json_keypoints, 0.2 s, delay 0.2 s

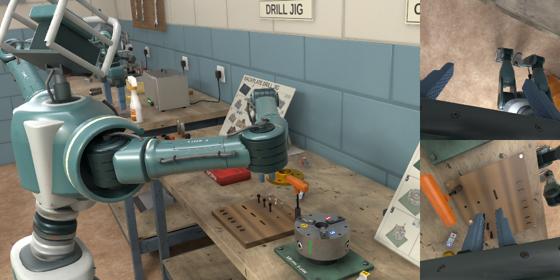R 472 -201 153, -1 0 -100, -96 28 1, 19. L 269 318 312, 0 0 -100, 0 -100 0, 110. Base. Camera -233 -1080 628, 50 81 -31, 84 -54 -7
{"right": {"points": [473.4, -201.2, 273.5, 491.2, -206.6, 153.3, 453.7, -195.8, 153.6]}, "left": {"points": [269.2, 318.0, 431.7, 269.5, 252.9, 311.7, 269.3, 382.9, 311.6]}, "base": [0.0, 0.0, 0.000]}

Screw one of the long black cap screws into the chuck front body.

{"right": {"points": [514.9, -157.1, 217.9, 533.9, -160.0, 97.9, 495.5, -153.3, 97.9]}, "left": {"points": [269.1, 318.1, 431.6, 269.4, 253.0, 311.7, 269.1, 383.0, 311.5]}, "base": [0.2, 0.0, 0.000]}
